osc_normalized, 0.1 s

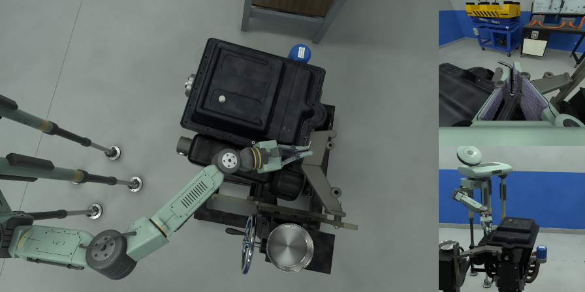R 508 831 1019, 40 87 -28, 91 -42 -1, 4. Camera 476 552 1885, -14 9 -99, 56 83 0

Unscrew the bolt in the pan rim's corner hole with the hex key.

[0.002, 0.001, -0.003, -0.001, -0.002, 0.182, 1.00]
